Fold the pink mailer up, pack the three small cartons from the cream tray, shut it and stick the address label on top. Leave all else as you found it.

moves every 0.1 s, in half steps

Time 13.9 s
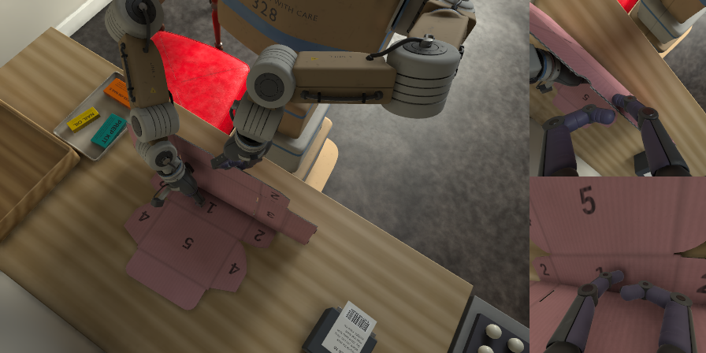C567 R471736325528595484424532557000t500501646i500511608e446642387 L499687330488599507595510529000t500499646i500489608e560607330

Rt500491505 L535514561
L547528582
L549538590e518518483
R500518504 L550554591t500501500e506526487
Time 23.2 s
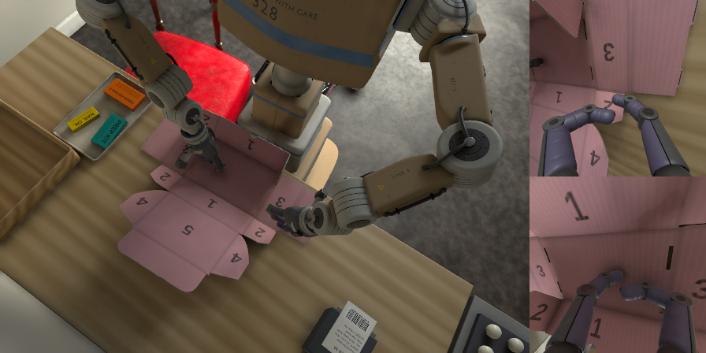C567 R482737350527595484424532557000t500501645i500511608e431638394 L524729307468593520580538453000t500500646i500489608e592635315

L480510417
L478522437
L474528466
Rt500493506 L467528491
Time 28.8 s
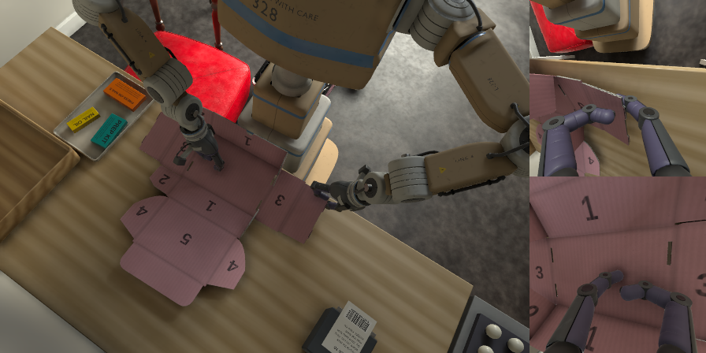C567 R482733350527595484425531559000t500500646i500511608e431636394 L552728325467593519580538454000t500500646i500489608e621635320

R504522511 L469444515
R502524508 L458432519t500499500
R501524506 L451430523t500499500e465460490
R499520505 L442436528
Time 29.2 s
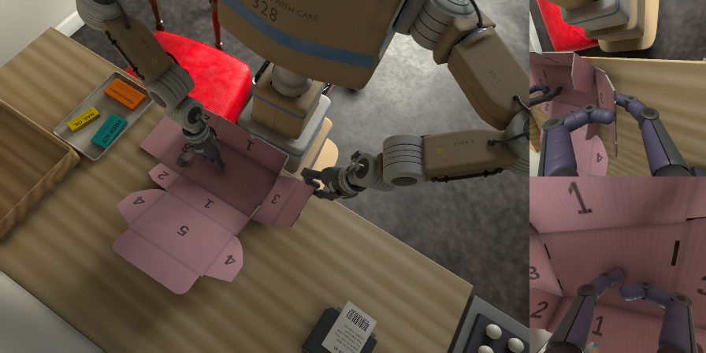C567 R483737350527595484425531559000t500501645i500511608e431639394 L543715329467593518580537453000t500501647i500489608e617628319

R499516505 L435442532
R497516506 L430454535t500498499
Rt500498502 L424464536
L422476540t500497499
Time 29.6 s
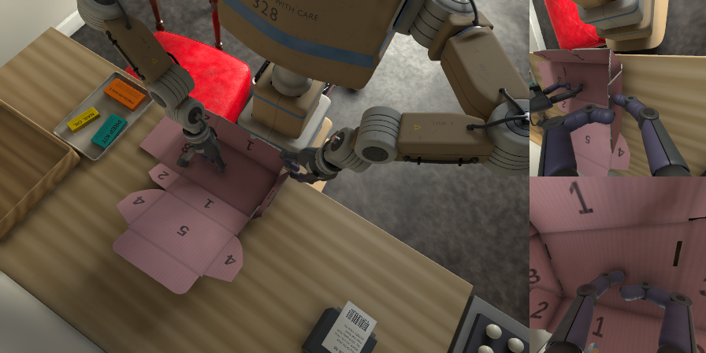C567 R483737350527595483425532559000t500502644i500511608e431640394 L531707335468593518580537453000t500501647i500489608e604623317

L418486542e413490497
L420500541e415496500
Rt500497503 L425510538
L447510528
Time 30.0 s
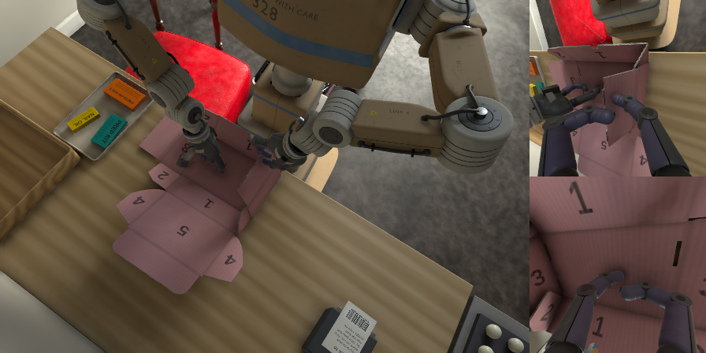C567 R483737350527595483425532559000t500501644i500511608e431640394 L513708343468593519580537453000t500499646i500489608e586622317

L472498516
Rt500497504 L489476509
L494456506t500499499
L501442502
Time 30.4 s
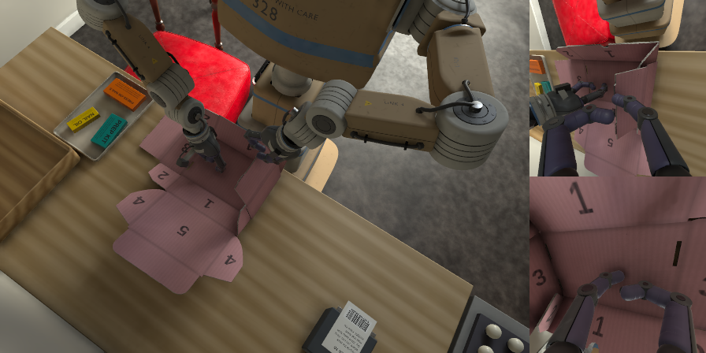C567 R483737350527595483425532559000t500502645i500511608e431639394 L511702345467593519580538453000t500499646i500489608e583620317

Rt500496504 L503442498
Rt500495504 L506464499t500501500
Rt500495504 L503484501
Lt500501501
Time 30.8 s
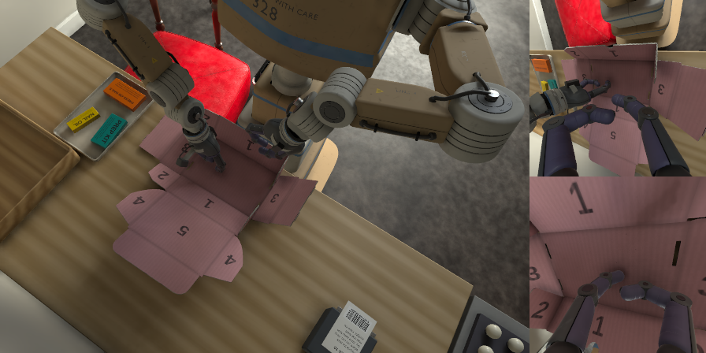C567 R483737350527595483425532559000t500501645i500511608e431639394 L511696344467593519580538453000t500499646i500489608e585615318

Rt500494505
hold
hold
Rt500493504
L497514502499500498500
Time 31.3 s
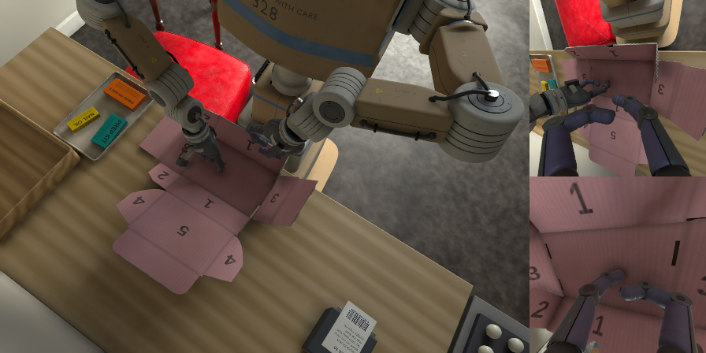C567 R483736350527595483425532559000t500502646i500511608e431639394 L511696344467593519580537453000t500500646i500489608e585615318

Rt500492504 L485552502497502495500
L476584502495502491500e439542502
L472598504494502490500e431550507
L473598506493502492500e433552513
